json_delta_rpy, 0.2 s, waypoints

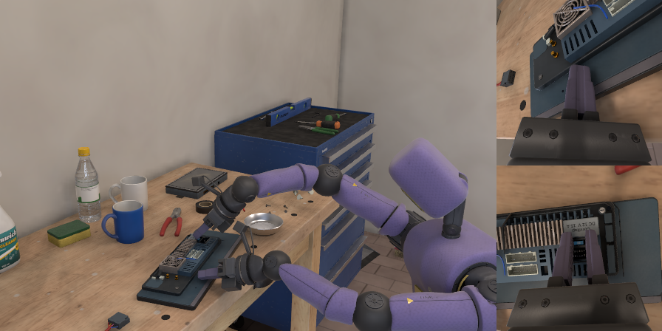R 574 -331 934, 58 -34 -74, -51 -86 0, 13. L 590 -168 907, 80 -51 -32, -57 -48 -67, 0. Camera 747 848 1518, -23 -92 -32, -97 24 1

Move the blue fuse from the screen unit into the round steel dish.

{"right": {"position": {"x": 1.3, "y": 0.8, "z": -2.8}}, "left": {"position": {"x": -0.8, "y": -0.3, "z": -2.5}, "rotation": {"roll": 0.2, "pitch": 0.4, "yaw": -0.1}, "grip": 0.01}}
